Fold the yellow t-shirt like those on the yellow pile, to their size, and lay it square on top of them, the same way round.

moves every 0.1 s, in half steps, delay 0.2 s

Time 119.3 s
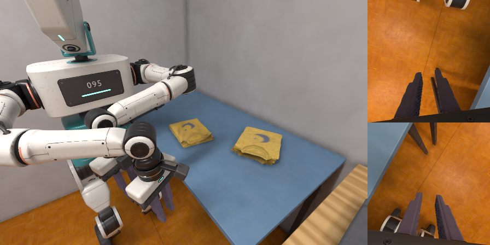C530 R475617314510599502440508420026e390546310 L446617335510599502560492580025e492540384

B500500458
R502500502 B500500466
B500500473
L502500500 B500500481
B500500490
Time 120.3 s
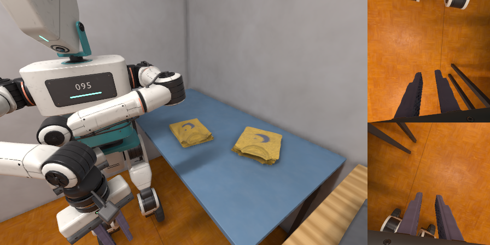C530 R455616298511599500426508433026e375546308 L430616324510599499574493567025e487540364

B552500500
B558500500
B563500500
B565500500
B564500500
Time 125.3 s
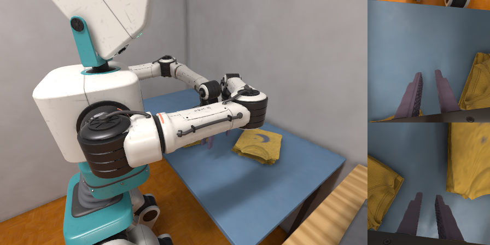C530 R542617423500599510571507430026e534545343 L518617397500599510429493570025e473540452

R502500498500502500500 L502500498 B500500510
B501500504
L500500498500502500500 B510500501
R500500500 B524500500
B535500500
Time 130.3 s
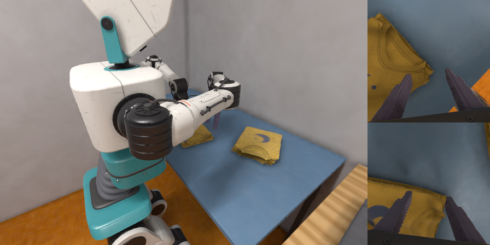C530 R531624449493600499543502410066e530550376 L494624424506600498489499401066e452545490

R484508495498506502500 L496506524502464498500
R486506495 L498506524502468498500
R484506495500504502500 L496508524502470498500
R488504495 L496506520500474498500
R490504497498504500500 L499504516500480500500
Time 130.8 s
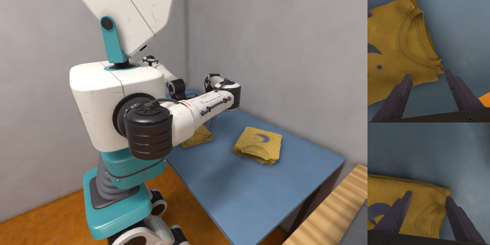C530 R526626448493600497539501408066e531551375 L493626431508600501521500402066e447546492

R492504497 L499504512502484500500
R494504497 L499504510502488500500
hold
R498500500
hold
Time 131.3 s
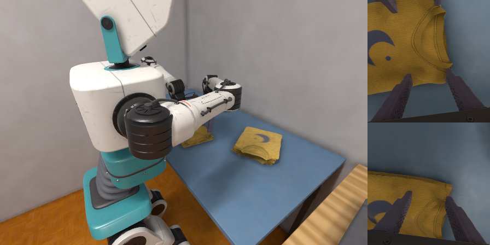C530 R524627447493600497537500407066e531551375 L492627435508600503537500407066e445547493

hold
R500506500500500502500 L500506500
R500514502 L500514502
R500520502 L500520502
R500522502502500500500 L500522502
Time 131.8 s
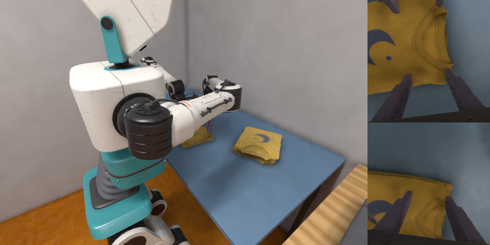C530 R524628447492600497537500407066e530552375 L492628435508600504537500407066e445547493

R500524500 L500524500
R500524500 L500524500
R500520502 L500522502
R500516502500500502500 L500518502502500498500
R500510500
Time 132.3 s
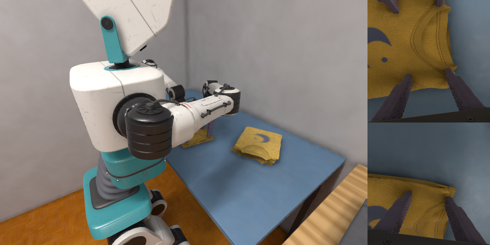C530 R524634448492600498537501407066e530555375 L492635435508600504537501407066e445551493

R500504500 L500502500500500500500
hold
hold
hold
R500502500 L500504500
R500506500 L500506500
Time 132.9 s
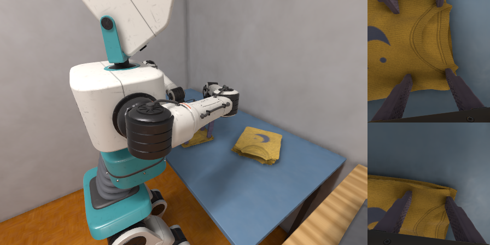C530 R524636448491600498537501407066e529556375 L492636435508600504537501407066e445552493

R500508500 L500508500
R498506500 L500508500
R498506500 L500508500
R500506500 L500510500
R500506500
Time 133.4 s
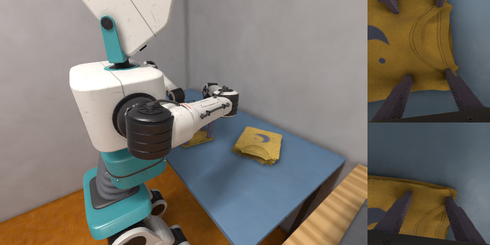C530 R524637448491600498537501407066e529557375 L492637435508600504537501407066e445552493

R498506500500500500500 L500508500
R498508500
hold
hold
R500508498
hold
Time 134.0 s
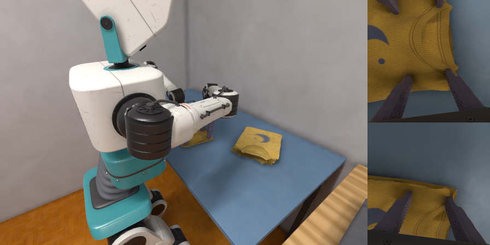C530 R524637448491600498537502407066e529557375 L492637435508600505537501407067e445553493

hold
R500508500498500500491 L500508500498500500491
hold
R498508498 L500510500
hold
R500508498500500500491 L500508500500500500491
hold
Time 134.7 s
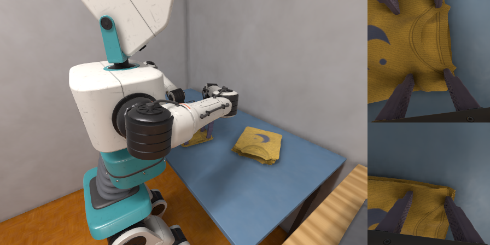C530 R523637448491600498537502407058e529557375 L493637435508600505537501407058e445553493

R502508498498500502491 L500510500498500500491
hold
R500510498498500500491 L498508500498500502491
hold
R502508498498500500491 L500510500500500500491
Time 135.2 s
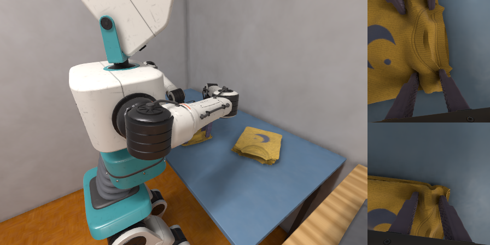C530 R523637448491600498537502407033e529557375 L493637435509600505537501407034e445553493

hold
R502508498500500500491 L498510500498500502491
hold
R502508498498502500491 L498510500498500500491
hold
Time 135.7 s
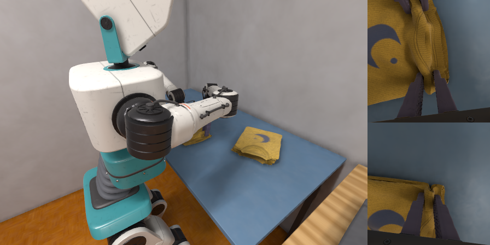C530 R523637448491600499537502407019e529557375 L493637435508600505537501407020e445553493

R500510498498500500494 L498510500500500502493
hold
R502508498500500500494
hold
L500510500498500500494
